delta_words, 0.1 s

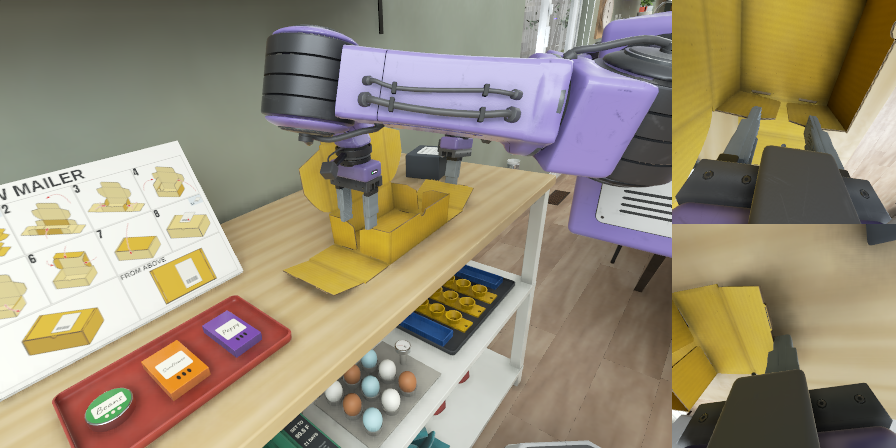R 279 386 1006, -15 98 -15, 67 21 71, 0. L 14 337 724, -1 100 1, 73 1 -69, 55. Base. Camera 423, -4 43 90, 100 10 0

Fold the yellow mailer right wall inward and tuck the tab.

R left 20 up 33 near 19 tipnear 7 tipleft 6 L left 2 down 7 tipright 1 open 1 B500500500
